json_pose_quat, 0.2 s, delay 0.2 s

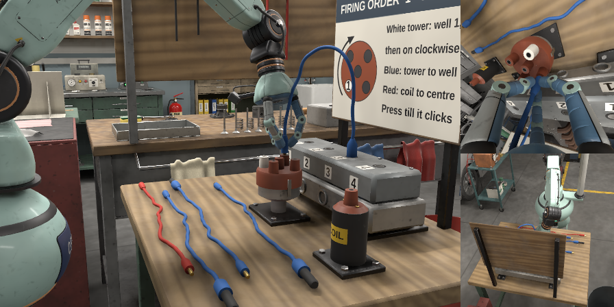R 525 -12 152, 3 -36 -93, 82 55 -18, 9, tips 0 -12 146, 10 6 145, -12 6 145. Base. Camera 104 -855 326, 33 92 -21, 94 -34 -1
{"arm": {"position": [0.525, -0.012, 0.152], "rotation": [0.098, 0.449, 0.874, -0.156], "gripper": 0.009, "thumb": [0.000, -0.012, 0.146], "index": [0.010, 0.006, 0.145], "middle": [-0.012, 0.006, 0.145]}, "base": [0.000, 0.000, 0.000]}

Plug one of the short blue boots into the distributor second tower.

{"arm": {"position": [0.526, -0.013, 0.137], "rotation": [0.096, 0.450, 0.874, -0.156], "gripper": 0.023, "thumb": [0.000, 0.015, 0.128], "index": [-0.020, -0.011, 0.119], "middle": [0.019, -0.013, 0.119]}}
